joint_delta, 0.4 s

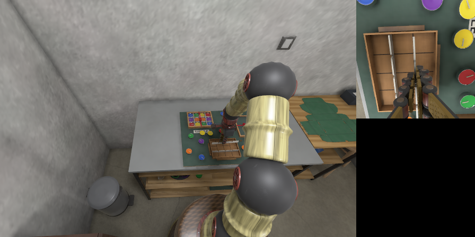R joints 30 18 37 97 -9 27 83, 465 -277 68, -2 -7 -100, 96 -27 0, 2. Torso joints 236. Base. Camera 50 163 943, 60 -20 -77, -32 -95 0

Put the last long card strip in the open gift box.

R494506507499497488509498 B500500500
